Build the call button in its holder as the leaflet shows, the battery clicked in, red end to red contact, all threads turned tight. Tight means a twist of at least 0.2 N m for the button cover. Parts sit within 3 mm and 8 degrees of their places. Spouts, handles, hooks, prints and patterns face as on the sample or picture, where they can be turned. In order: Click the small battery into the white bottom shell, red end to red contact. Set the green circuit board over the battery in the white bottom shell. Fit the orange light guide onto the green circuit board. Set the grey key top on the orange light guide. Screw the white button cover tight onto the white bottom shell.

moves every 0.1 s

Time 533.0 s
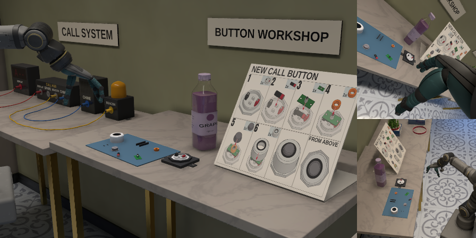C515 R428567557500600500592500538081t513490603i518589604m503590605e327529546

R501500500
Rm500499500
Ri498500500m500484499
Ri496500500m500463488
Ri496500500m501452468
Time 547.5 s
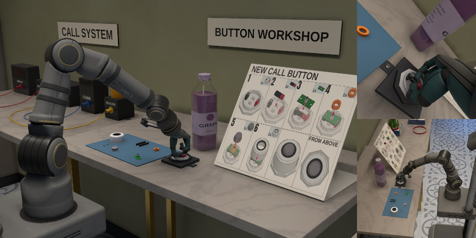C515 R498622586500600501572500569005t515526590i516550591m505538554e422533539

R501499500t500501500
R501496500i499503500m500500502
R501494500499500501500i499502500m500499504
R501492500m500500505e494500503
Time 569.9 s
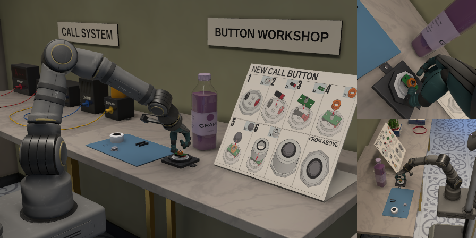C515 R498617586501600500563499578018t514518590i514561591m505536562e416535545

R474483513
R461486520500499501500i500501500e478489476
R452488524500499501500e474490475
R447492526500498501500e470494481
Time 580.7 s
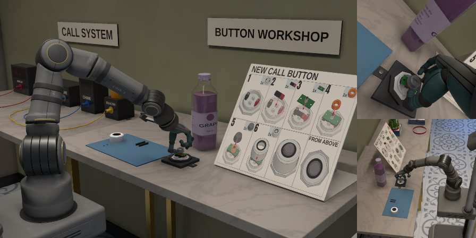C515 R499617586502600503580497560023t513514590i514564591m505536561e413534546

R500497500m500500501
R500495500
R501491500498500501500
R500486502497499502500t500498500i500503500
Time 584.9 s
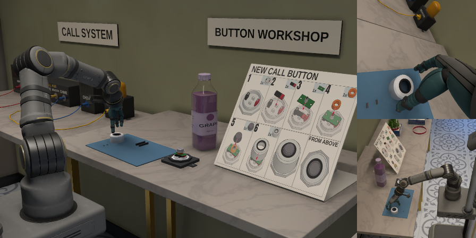C515 R438612641500600499513501599076t513493604i520580607m505585605e396540554

R501522500t500512502i500502499m500497500
R501519500t500504500i500503498m500496500
R501513499t500503500i500500499
R501508499t500499499i500498499m500496500
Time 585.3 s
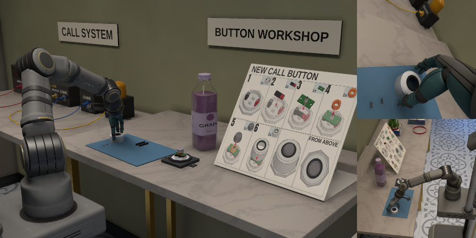C515 R438619641500600499513501599069t513500605i520582606m505582605e397542556

Ri500499500m500499500
Rt500509501i500495501m500495500
R501500500t499500500i500499500m500499500
Rt500507501i500496501m500496500
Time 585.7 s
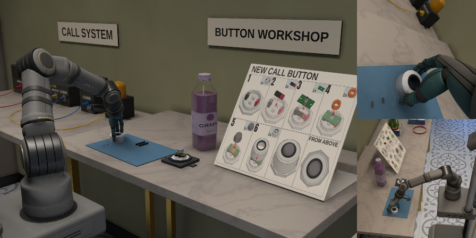C515 R438620641500600500513500599062t513503605i520578606m505578605e397542556

Rt500497499i500501499m500498500
Rt500500499i500498499m500495500
Rm500495500
Rt500502500i500496500m500495500
Rt500504500i500494500m500495500
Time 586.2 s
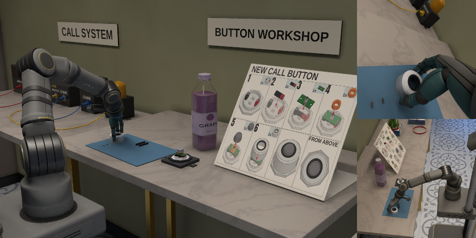C515 R438620641500600500513501599058t513504605i520576605m505573605e397542556

Rt500505500i500494500m500495500
Ri500495500m500495500
Rt500504500i500495500m500495500
Rt500499500i500495500m500500499
Ri500495500
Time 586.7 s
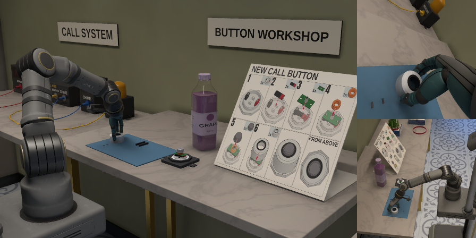C515 R438620641500600500513500599049t513507605i520568605m505568606e397542556

Rt500506500i500498500m500497499
Rt501517499i500495500m500492499
Rt501526496i499491499m500488498
Rt502526495i499489498m500488497
Rt501526495i499487498m500486497
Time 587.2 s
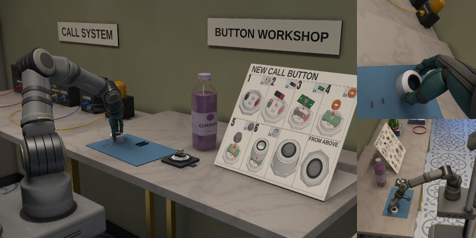C515 R438620641500600500513500599046t513509605i520568605m505567605e397542556

hold
hold
R501498499501500499500
R501495499
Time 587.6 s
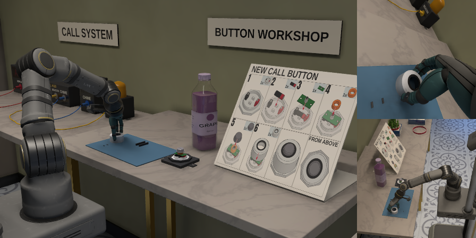C515 R438620641500600500513500599045t513509605i520567605m505567605e397542556

R501491499
R502486499
R507481494500497500500
R515477487500495501500
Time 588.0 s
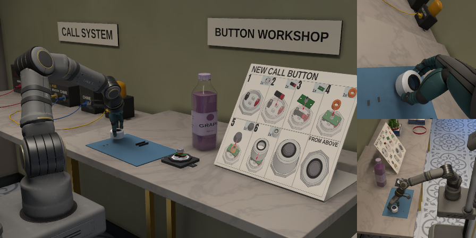C515 R439615640501600500511500599045t513509605i520567605m505567605e397540554

R526476476500491501500
R536477467499489500500
R542480462500487500500
R545484459500487500500
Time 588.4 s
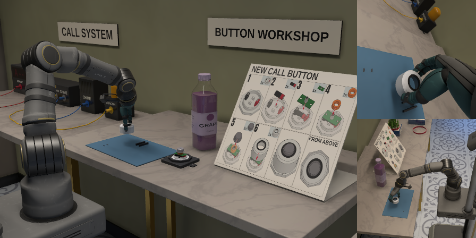C515 R452607629501600500498500600045t513509605i520567605m505567605e403536549

R546487458500487500500
R547490457499487500500
R547491457499487500500e525501501
R548493457500487500500e525506507
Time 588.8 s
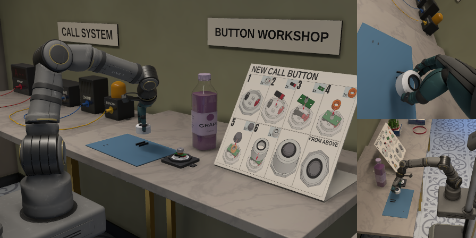C515 R468603614501600500482500598045t513509605i520567605m505567605e412535547

R548495457500487501500e526510513
R547497457500487500500e527516519
R546499458500487500500e530519521
R544500459500487500500t502525495i498487498m500486496e533524521
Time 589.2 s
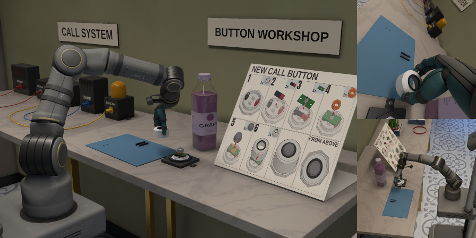C515 R484602599500600501466500594045t513509605i520567605m505567605e421539552

R540502463499487500500e536524516
R535505468499487500500e536521509
R528507475500489500500
R521510482500491500500
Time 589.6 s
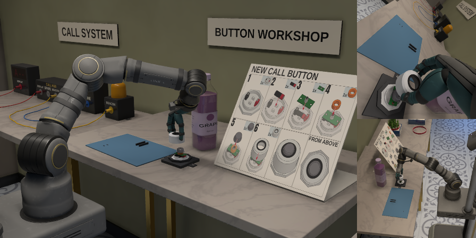C515 R496604588500600500453500588046t513509605i520567605m505567605e433547557

R512514489e515513505
R505516495e506513509
R501515499
R500512500
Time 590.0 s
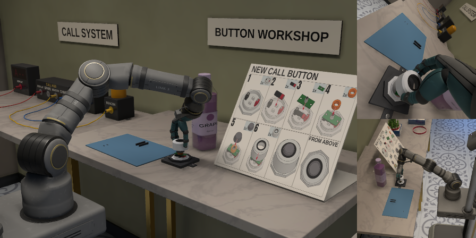C515 R498609586500600500450500586046t513509605i520567605m505567605e437551559

R500507500
hold
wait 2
R500500500
R500502500
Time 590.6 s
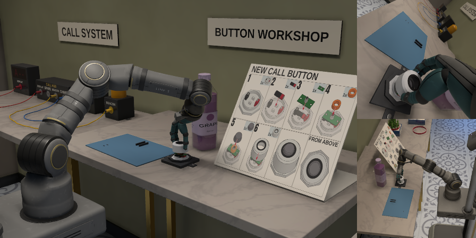C515 R498611587500600500450500587046t513509605i520567605m505567605e437552559

R500504500
R500505500
R500505500
R500505500
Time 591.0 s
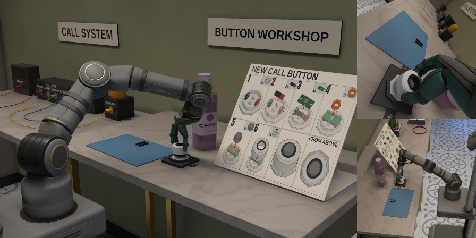C515 R498613587500600500450500587046t513509605i520567605m505567605e437552560

R500505500
R501505500
R501505499
R501505499500499500500
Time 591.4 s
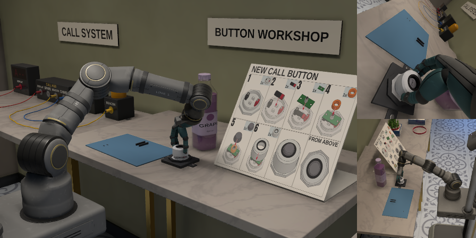C515 R498614587500600500450500587046t513509605i520567605m505567605e437553560

R500505499
R500505500
R500505500
hold
